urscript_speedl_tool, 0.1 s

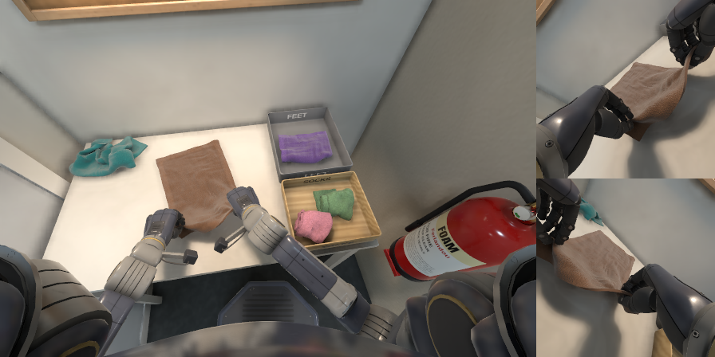R -98 629 286, -15 96 25, -48 -29 83, 0, tips 16 43 125, 21 57 126, 4 51 127, -13 47 121, -27 49 110. L -264 628 227, -2 96 29, 9 29 -95, 0, tips 13 -36 125, 22 -52 126, 4 -51 127, -13 -47 122, -27 -48 109. Base. Head 0 58. Camera 1508, 0 85 53, 100 0 0

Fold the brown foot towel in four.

speedl(in_tool([0.013, -0.090, 0.033, 0.15, -0.02, -0.01]), a=5) # right
rq_move(255) # right
set_thumb([0.000, 0.000, 0.000]) # right
set_index([0.000, 0.000, 0.000]) # right
set_middle([0.000, 0.000, 0.000]) # right
set_ring([0.000, 0.000, 0.000]) # right
set_little([0.000, 0.000, 0.000]) # right
speedl(in_tool([0.017, 0.083, 0.042, -0.14, -0.02, 0.06]), a=5) # left
rq_move(255) # left
set_thumb([0.000, 0.000, 0.000]) # left
set_index([0.000, 0.000, 0.000]) # left
set_middle([0.000, 0.000, 0.000]) # left
set_ring([0.000, 0.000, 0.000]) # left
set_little([0.000, 0.000, 0.000]) # left
set_base([0.000, 0.000, 0.00])
set_head([0.00, 0.00])
